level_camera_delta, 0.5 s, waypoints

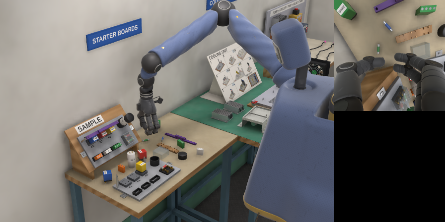R -103 989 1772, 0 100 0, 50 0 -87, 20, tips 0 -22 159, 15 20 160, -15 20 160. Camera 1069, -1 45 89, 100 1 0

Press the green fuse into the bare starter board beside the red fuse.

R485546538500507500499t500500499i500500500m500500500
